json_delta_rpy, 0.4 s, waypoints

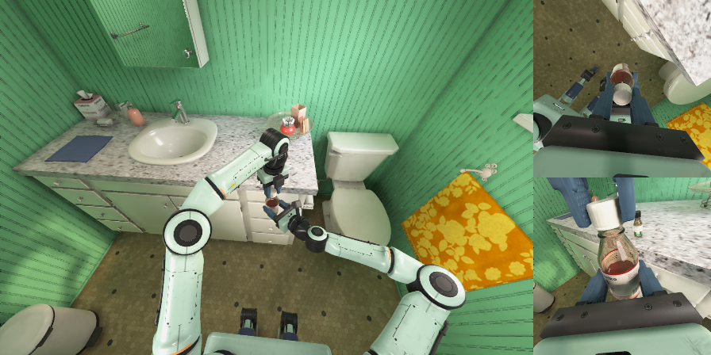R 430 19 52, 68 68 -26, 71 -71 1, 52. L 430 19 145, 0 0 -100, 57 -82 0, 32. Camera 34 7 672, 66 6 -75, 8 -100 0

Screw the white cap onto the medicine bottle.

{"right": {"position": {"x": 0.2, "y": 0.0, "z": 0.7}, "rotation": {"roll": -0.1, "pitch": 0.0, "yaw": 0.0}, "grip": 0.45}, "left": {"position": {"x": -0.8, "y": 0.5, "z": -0.3}, "rotation": {"roll": 0.2, "pitch": 0.4, "yaw": -58.0}, "grip": 0.28}}
